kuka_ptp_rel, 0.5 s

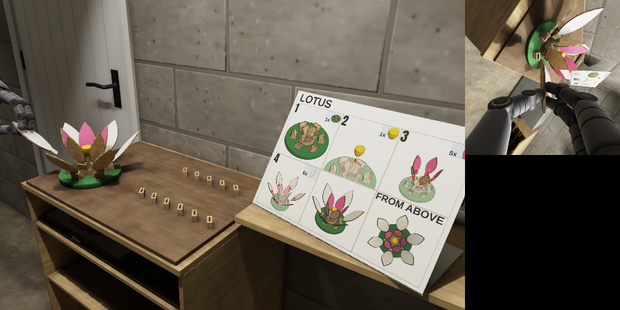R joints -40 144 -2 135 -79 9 -107, 329 -656 175, -50 -64 -58, 2 -68 74, 0, tips 0 -9 175, 15 11 177, -15 11 177. Torso joints 661. Base. Camera -789 -1012 511, 90 -21 -38, -22 -98 1

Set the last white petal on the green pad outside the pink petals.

PTP_REL {A1 -2.09, A2 -1.04, A3 -0.86, A4 -2.16, A5 0.49, A6 -1.00, A7 -2.05}
